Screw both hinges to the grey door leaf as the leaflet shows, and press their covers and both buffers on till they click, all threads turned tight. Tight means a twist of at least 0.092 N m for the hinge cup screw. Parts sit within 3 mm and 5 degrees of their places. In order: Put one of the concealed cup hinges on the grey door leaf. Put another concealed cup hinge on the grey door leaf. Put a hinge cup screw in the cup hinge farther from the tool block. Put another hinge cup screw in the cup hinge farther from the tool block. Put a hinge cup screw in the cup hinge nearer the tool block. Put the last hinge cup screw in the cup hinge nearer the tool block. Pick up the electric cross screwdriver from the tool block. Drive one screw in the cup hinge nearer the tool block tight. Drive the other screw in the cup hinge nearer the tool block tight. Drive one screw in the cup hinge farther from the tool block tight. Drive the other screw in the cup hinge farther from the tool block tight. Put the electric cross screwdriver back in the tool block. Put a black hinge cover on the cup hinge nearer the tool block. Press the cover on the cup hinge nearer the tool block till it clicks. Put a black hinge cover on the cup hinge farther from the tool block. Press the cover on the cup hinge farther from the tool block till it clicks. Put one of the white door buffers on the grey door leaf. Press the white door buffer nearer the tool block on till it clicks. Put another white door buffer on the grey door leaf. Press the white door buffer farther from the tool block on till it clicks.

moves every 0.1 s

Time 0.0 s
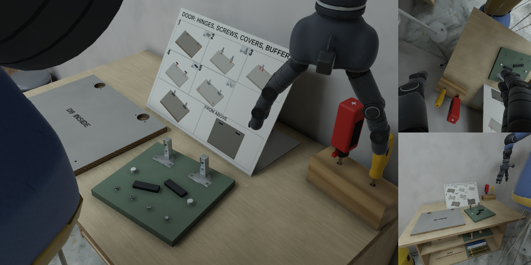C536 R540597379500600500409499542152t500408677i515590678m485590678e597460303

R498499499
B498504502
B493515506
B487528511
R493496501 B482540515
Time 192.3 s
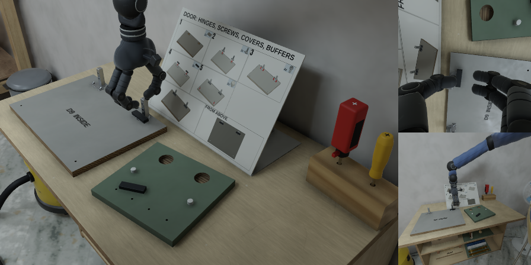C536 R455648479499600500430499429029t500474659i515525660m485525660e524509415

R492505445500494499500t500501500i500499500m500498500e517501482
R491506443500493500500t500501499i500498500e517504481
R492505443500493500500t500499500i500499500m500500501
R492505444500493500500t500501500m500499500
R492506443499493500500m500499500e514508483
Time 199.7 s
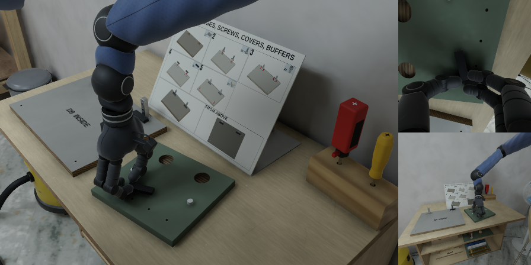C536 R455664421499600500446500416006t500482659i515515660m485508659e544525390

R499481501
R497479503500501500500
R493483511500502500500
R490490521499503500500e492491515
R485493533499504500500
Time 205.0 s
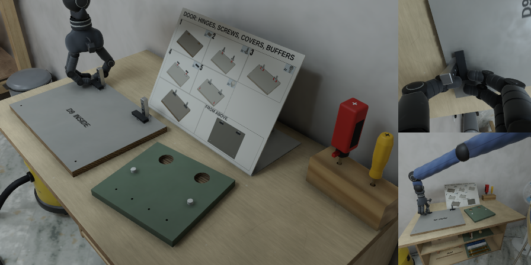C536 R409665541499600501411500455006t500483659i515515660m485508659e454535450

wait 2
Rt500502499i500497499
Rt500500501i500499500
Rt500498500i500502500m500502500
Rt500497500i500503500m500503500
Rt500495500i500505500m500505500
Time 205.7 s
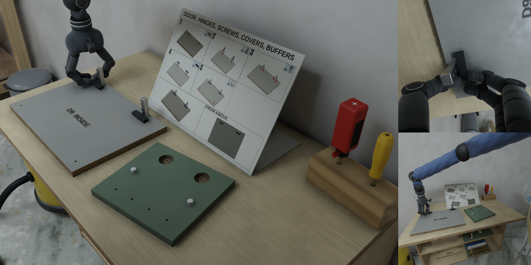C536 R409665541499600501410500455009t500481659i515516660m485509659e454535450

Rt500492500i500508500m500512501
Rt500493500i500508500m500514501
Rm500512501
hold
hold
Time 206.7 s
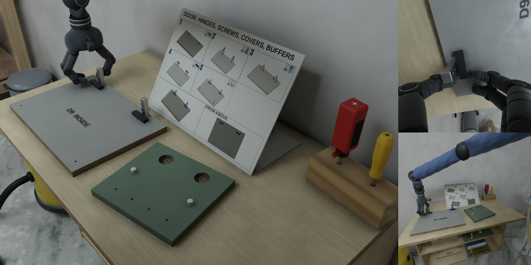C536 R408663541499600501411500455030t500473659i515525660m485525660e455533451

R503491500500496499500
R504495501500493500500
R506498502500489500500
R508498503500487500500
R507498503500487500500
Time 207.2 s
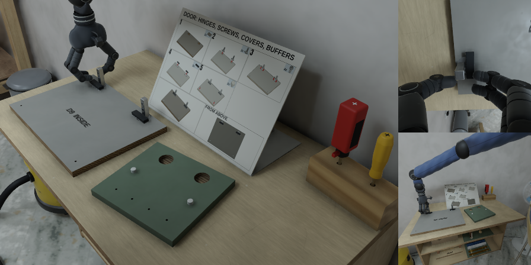C536 R412661542500600501420500440030t500473659i515525660m485525660e455531451

R507498501500489500500
R507498497500493500500
R509499492500497499500
R510500488500499499500
R508501489
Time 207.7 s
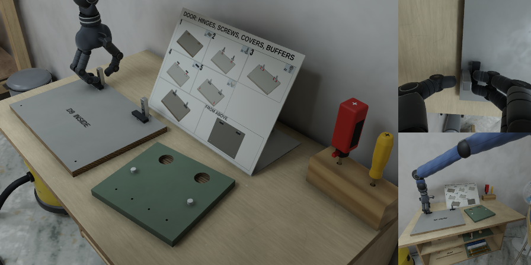C536 R417662540500600501426501433030t500473659i515525660m485525660e460529450

R504504493
R500507497
R499508499
R499508500
R499511500i500501501m500501501
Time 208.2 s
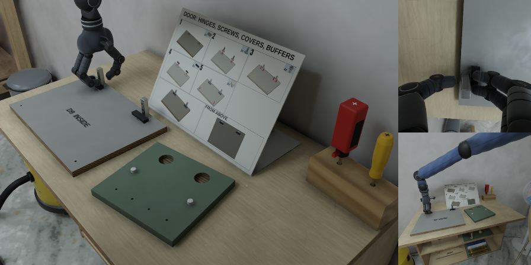C536 R417664539500600500426500433029t500473659i515524658m485525658e461530449

R500513500m500501502
R500515500i500502503m500502503
R501515500i500502504m500502504
R500515500i500502505m500502505
R500515500i500502506m500502506
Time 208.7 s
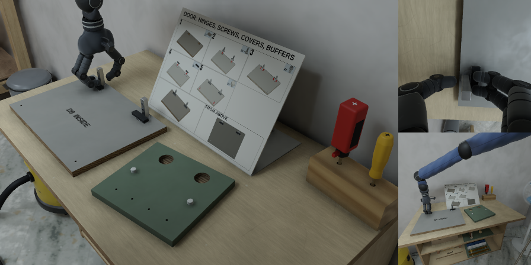C536 R417665538498600500426498433030t500473659i515525657m485525657e460532450

Ri500503507
Rm500502507
Ri500503508
Ri500504508m500503508
R500513500i500504508
R500507500m500504508
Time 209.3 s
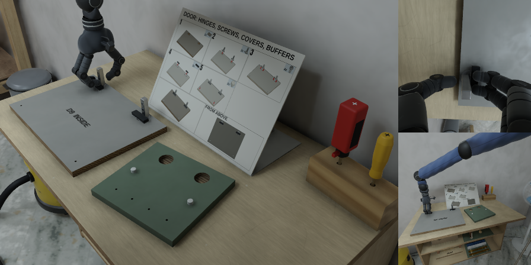C536 R417664538498600499426498433030t500473659i515524659m485525659e460532450

R500497499501500498500i500505507
R499485499501500499500i500505506m500504506
R498473497
R497462497501500500500i500500499m500500499e509475499
R498463495t500505500i500502495m500503495
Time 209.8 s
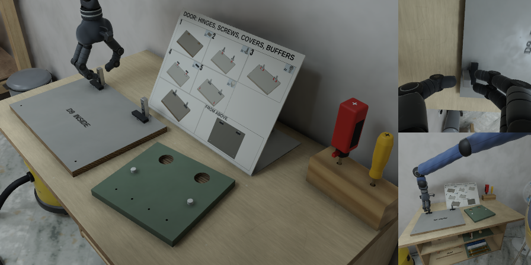C536 R417655539499600500426499433034t500473659i515529666m485528666e465524449

R498472495i500498495m500499495
R502484489i500496497m500495497
R506494481t500498499i500496498m500496498
R510501468t500498499i500496498m500496498
R514503456t500497500i500499499m500499499
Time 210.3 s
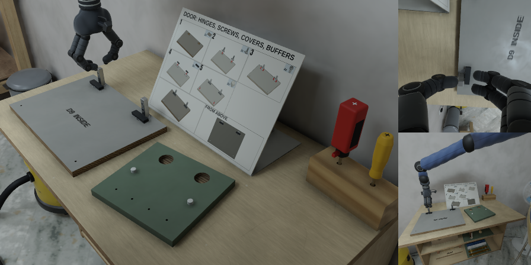C536 R420647530499600501426499433027t500475658i515525660m485525660e476517446

R516502449t500501500i500498500m500498500e544498481
R517503446t500502500i500498500m500498500e543497479
R516503446m500497500
R516504445499500500500t500501500m500499500
R517503446t500502499i500498499m500498499
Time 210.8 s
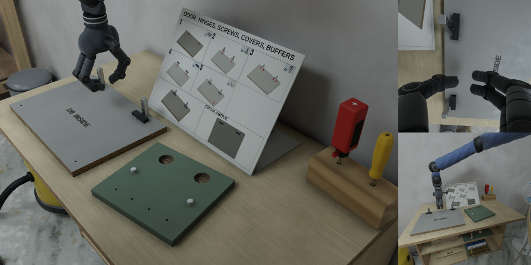C536 R430649503499600501426500433023t500476658i515523660m485522660e500515434

R517504446t500499500i500500501m500500501
R517503446t500501500i500499500m500498500e534499475
R517503445t500500501i500500501m500500501
R517503445t500502499i500498499m500498499
R517504445499500499500t500501500i500499500m500499500
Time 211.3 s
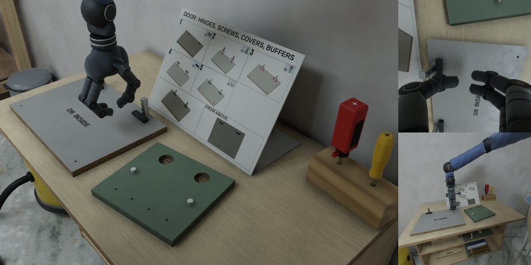C536 R440651475499600501426500433021t500477658i515522660m485521660e520515419

R517503446m500500501e529501472
R516503446t500500501m500501501e528500471
R516503446m500501500
R516503447
R515504452
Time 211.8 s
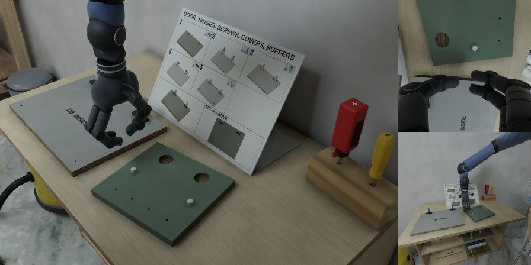C536 R450653447500600501426501433021t500478659i515521660m485521660e535516403

R512503461
R507505474e513503483
R502508487
R500508496
R499505499
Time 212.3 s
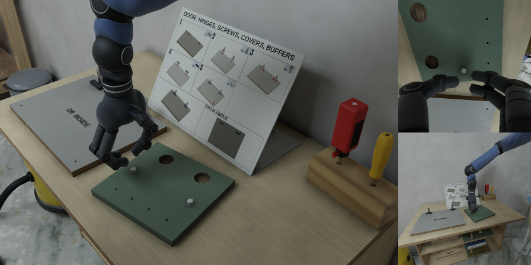C536 R454657435500600501426500433021t500478659i515521660m485521660e540518396

hold
hold
R499499499
hold
hold
hold
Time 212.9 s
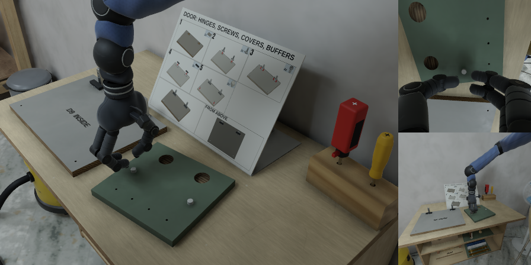C536 R454658435500600501426500433021t500478659i515521660m485521660e540518396

hold
hold
R499503499
R499507500
R499512500
R499513500
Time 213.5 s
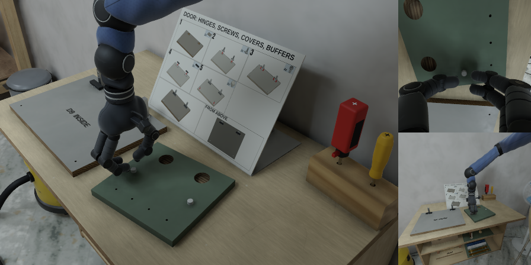C536 R454662435500600500426500433021t500478659i515521660m485521660e540521397

R499512500
R499508500
R499504499
R499501499
hold
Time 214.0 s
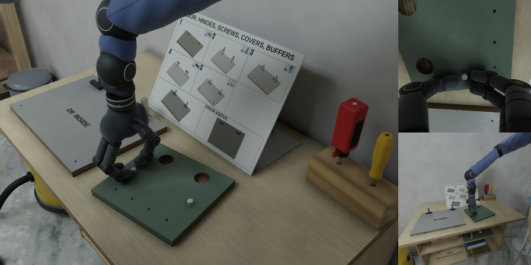C536 R455665435500600501426500433021t500478659i515521660m485521660e540524397

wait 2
Rt500505500i500496500m500495500
hold
Ri500495500m500495500
Rt500503500i500495500m500495500
Rt500503500i500495500m500495500
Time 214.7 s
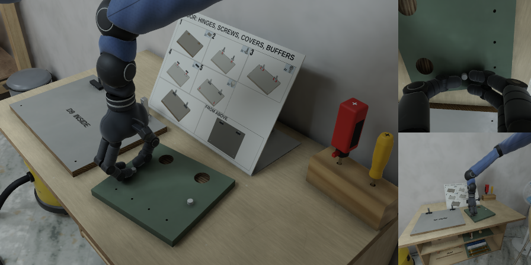C536 R455665435500600501426500433011t500483659i515516660m485516660e540524397

Rt500503500i500495500m500495500
Rt500504500i500495500m500495500
Rt500504500i500495500m500495500
Rt500500499i500499500m500500499
Rt500501498i500498498m500500499
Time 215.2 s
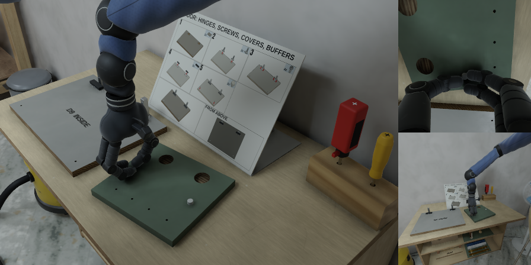C536 R455665435500600501426500433003t500486660i515513661m485509660e540524397

hold
Rt500503498i500497498m500499499
Rm500499500
Rt500503499
hold
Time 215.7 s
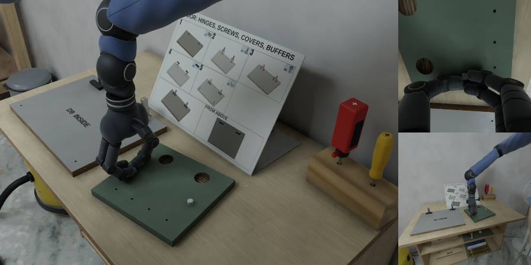C536 R455665435500600501426500433003t500485659i515513660m485509659e540524397

R498496499m500499500
R499492499i500496498
R498486500t500503498e501490499
R497480500
R489480502
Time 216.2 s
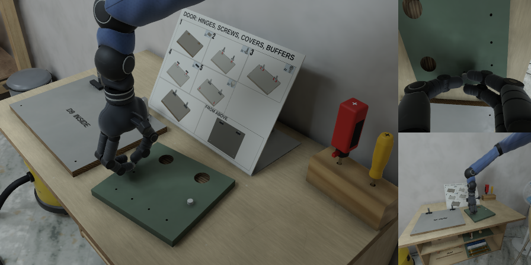C536 R454660435500600501426500433003t500485659i515513660m485508659e540520397

R478485506
R464489510
R453490513e471499537
R447489515e465498541
R446488515e461500540
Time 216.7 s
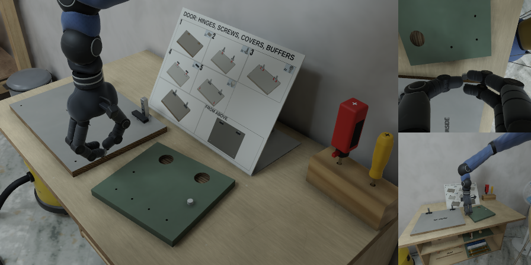C536 R436654440500600501426500433003t500485659i515513660m485508659e527518412

R451490512e467501533
R461494509e473502525
R475498507e481502516
R487505503
R494507501
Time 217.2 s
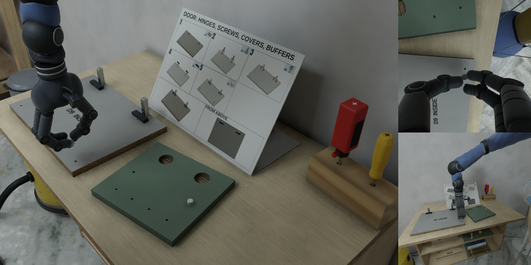C536 R418652445500600500426500433003t500485659i515513660m485508659e513519425

R498505500
R498501500
hold
hold
hold
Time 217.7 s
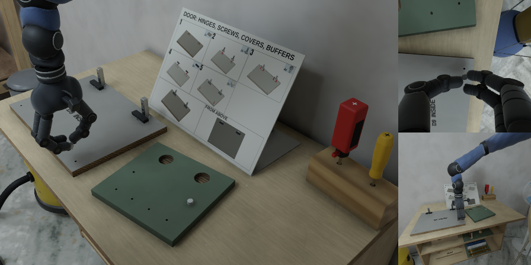C536 R418654445500600501426500433003t500485659i515513660m485508659e512520425

hold
hold
hold
R499499499
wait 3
R499503499
R499509500
R499515500
R499517499
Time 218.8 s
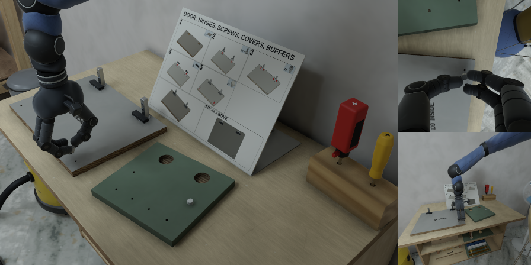C536 R418658445500600500426500433003t500485659i515513660m485508659e512523425

R499515499
R499511500
R499507499
R498505499
hold
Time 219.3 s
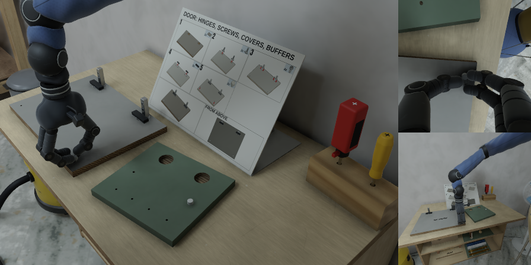C536 R418664445500600500426500433003t500485659i515513660m485508659e512528425

hold
R499499499
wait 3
R499500500
R499501500
R499501499
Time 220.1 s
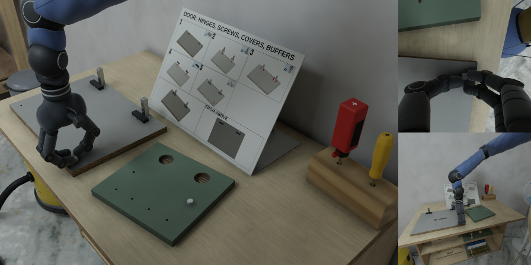C536 R418665445500600501426500433003t500485659i515513660m485508659e512529425

R499500499
hold
hold
Rt500501500i500497499
Rt500499500i500499500
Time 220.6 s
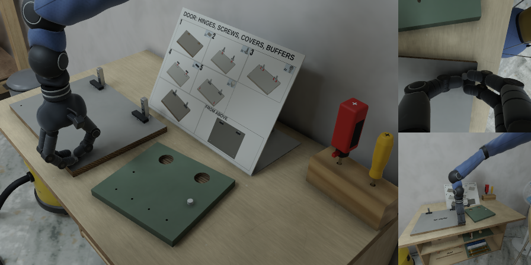C536 R418665445500600501426500433003t500485659i515513660m485508659e512529425

Rt500498500i500502500m500502500
Rt500497500i500504500m500503500
Rt500494500i500507500m500509500
Rt500494500i500506500m500510501
Rm500509501
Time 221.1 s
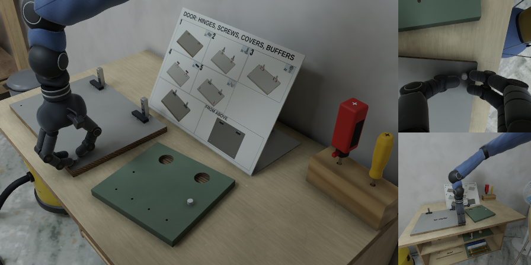C536 R418665445500600501426500433017t500479659i515519660m485517659e512529425

hold
hold
hold
R498496499
R498491499
R497489496
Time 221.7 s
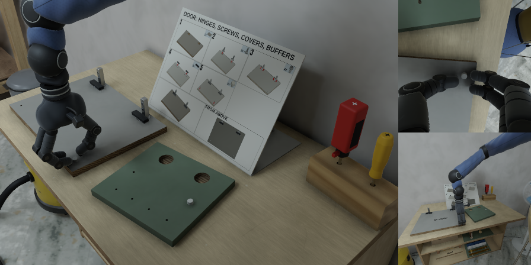C536 R418664445500600501426500433020t500478659i515520660m485520660e512528425

R494492491e501496500
R493497488e499499501
R493502489e499502501
R496505493
R498507497
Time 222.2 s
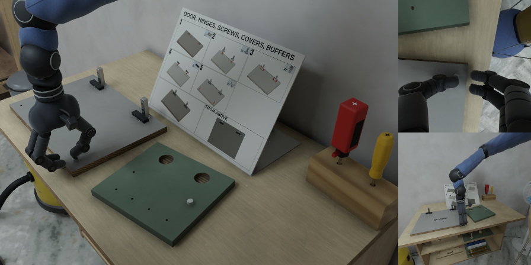C536 R416663440500600501426500433020t500478659i515520660m485520660e511528426

R499508499
R499508499
R498510499
R498512498
R498512498t500499504
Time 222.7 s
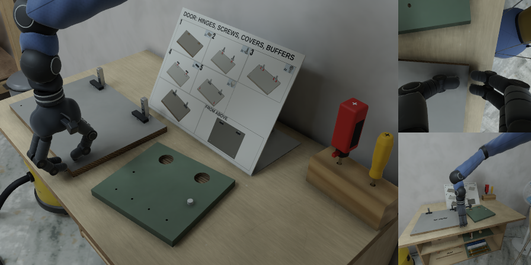C536 R416665441500600502426501433018t500479654i515520660m485520660e510529426

Rt500498506
Rt500498508
R497510497t500497508
Rt500496509
Rt500496510
Rt500495511
R497507497
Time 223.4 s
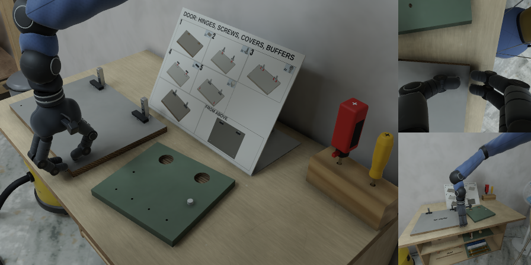C536 R417665441501600502426502433017t500480655i515520660m485520660e510529426

R497502497t500494511
R498493498499500501500t500493511
R499481500500500500500
R503475500t500493505i500501500m500501500
R505477497500500500500t500500497e509483494
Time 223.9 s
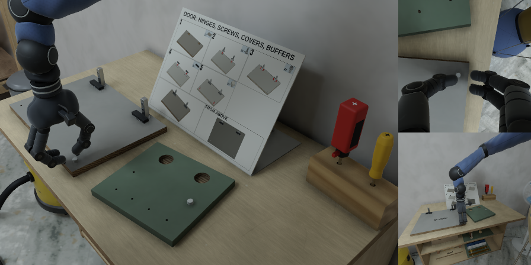C536 R417659441501600502426502433024t500474667i515520660m485520660e511525426

R513486492t500503493e514486489
R524493488t500504493
R536497483
R545499478
R550498475499500500500e545495453
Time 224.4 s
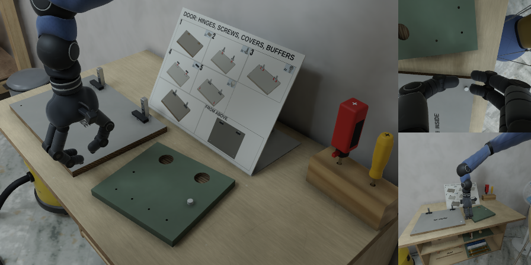C536 R432655434501600503426502433021t500477659i515521660m485521660e525520414

R551498475e546493449
R551498475e544494445
R551498474499500500500e541493442
R551498475e539494439
R551498476e535494438
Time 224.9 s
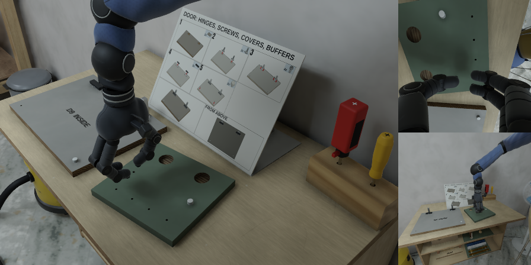C536 R460654422500600502426501433021t500478659i515521660m485521660e548517385

R551498475e532496435
R550498475499500500500e527496435
R544498478e523502438
R535500483e518511445
R523503488e511512462
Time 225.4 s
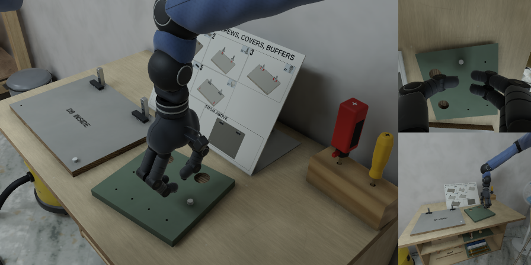C536 R485654411499600501426500433021t500478659i515521660m485521660e561517354

R511508493e506509481
R503507498
R500505500
hold
R499499499500500500500
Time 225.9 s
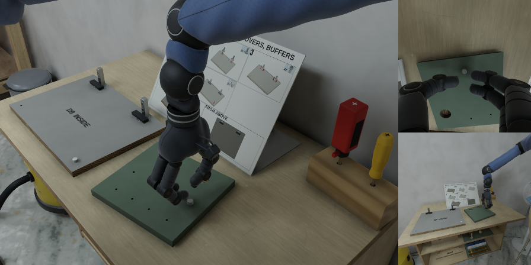C536 R488657410500600501426500433021t500478659i515521660m485521660e562519350

hold
hold
hold
hold
hold
hold
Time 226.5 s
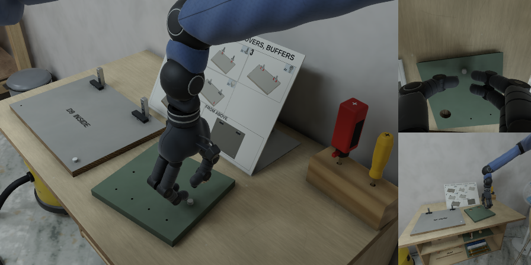C536 R488657410500600501426500433021t500478659i515521660m485521660e562519350

R498503499
R498508499
R499513500
R499514500
R499512500
